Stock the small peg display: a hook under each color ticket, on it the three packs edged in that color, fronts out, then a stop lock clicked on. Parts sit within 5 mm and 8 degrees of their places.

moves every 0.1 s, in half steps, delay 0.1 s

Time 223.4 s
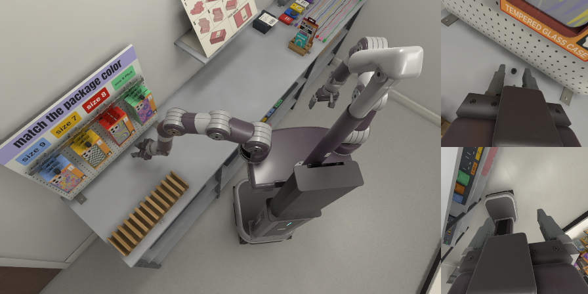C566 R638806445500600500599500511094e638683423 L399834388425564516521500598040e466729373

L470562520498490486500
L472538510500496492500
L480518503
L490506501
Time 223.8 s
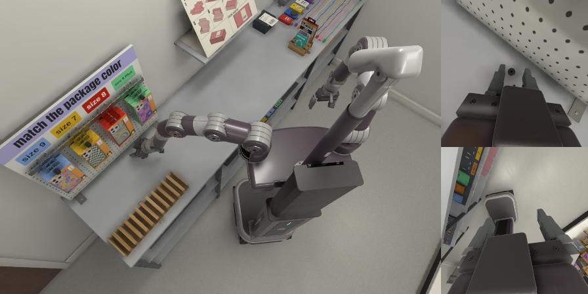C566 R638806446500600500599500511094e638683423 L392847392431572511515500599040e466744379

hold
hold
hold
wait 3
L499510496
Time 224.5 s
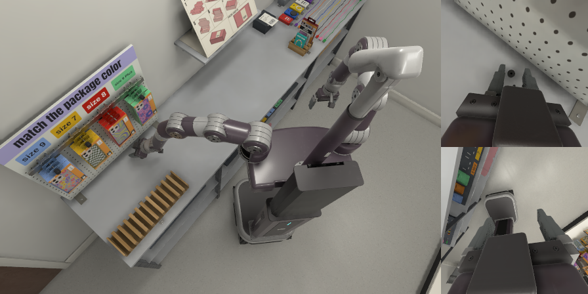C566 R638806445500600500599500511094e638683423 L391848392431572511515500599040e466746379

L498526492
L498534494
L501536496
L501526498
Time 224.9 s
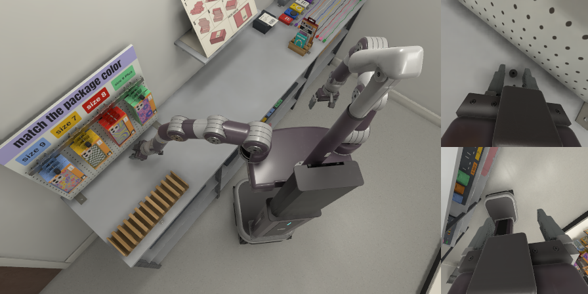C566 R638806445500600500599500511094e638683423 L391853391431572511515500599040e466752378

L502514499
L502504499
hold
L502498499
